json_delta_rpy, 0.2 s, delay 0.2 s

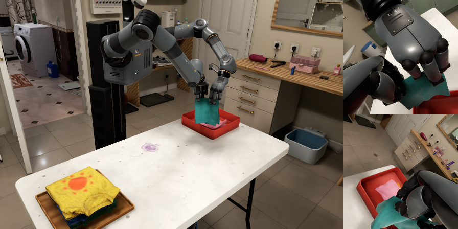R 455 28 210, 7 -1 -100, 5 100 -1, 0, tips 17 41 122, 24 57 124, 6 57 124, -14 43 56. L 536 28 213, -4 0 -100, 5 100 -1, 0, tips 18 -43 121, 25 -59 124, 6 -57 123, -14 -43 57. Base. Camera 797 -1237 735, -33 84 -43, 92 38 4

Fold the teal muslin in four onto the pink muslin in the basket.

{"left": {"grip": 0.01}}
